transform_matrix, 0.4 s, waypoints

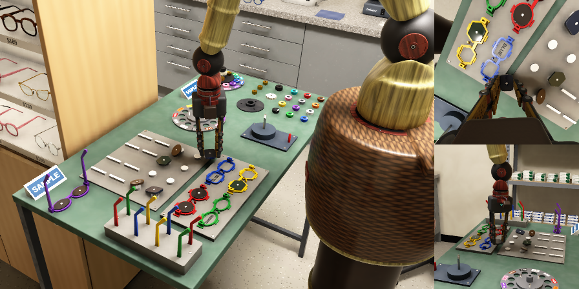R 471 -116 45, -4 -1 -100, 98 19 -4, 33. Base. Camera 378 920 754, 6 -83 -55, -100 -9 3
matrix: -0.187 0.982 -0.039 0.471 0.982 0.187 -0.011 -0.116 -0.003 -0.040 -0.999 0.045; gripper: 0.033
base: 0.000 0.000 0.000

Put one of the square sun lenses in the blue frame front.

matrix: 0.121 0.990 -0.067 0.438 0.993 -0.121 0.002 -0.102 -0.006 -0.066 -0.998 0.044; gripper: 0.028
